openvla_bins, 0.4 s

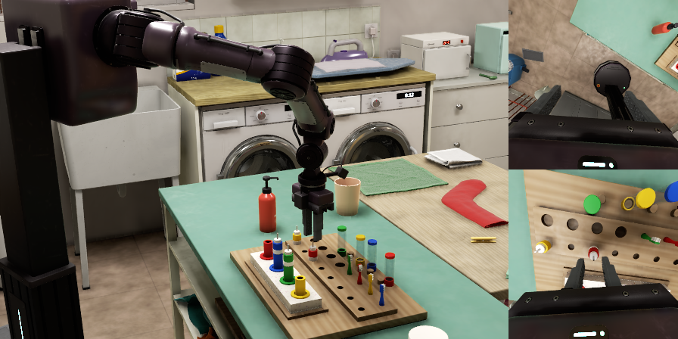R 146 158 1710, 3 95 32, 54 25 -80, 29. L -374 -360 1955, 3 95 32, 69 21 -69, 110. Base. Camera 809, -3 -95 -32

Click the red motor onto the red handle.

129 148 134 129 128 127 68 128 128 128 128 128 128 255 128 128 128
